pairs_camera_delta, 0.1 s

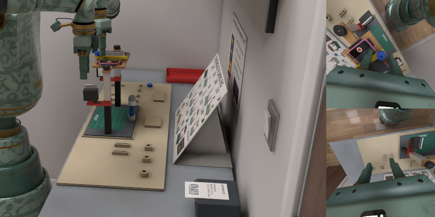R -236 -110 1358, -4 92 40, -5 -40 92, 50. L -230 -205 1605, -2 92 39, -63 -32 71, 44. Base. Camera 741, 4 -92 -39

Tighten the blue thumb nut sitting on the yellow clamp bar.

R: position x=+0 y=+0 z=+0 | L: position x=+0 y=-1 z=+1 rotation rx=+0.5 ry=-20.7 rz=-8.8 | base forward=+0 left=+0 turn_left=+0.0
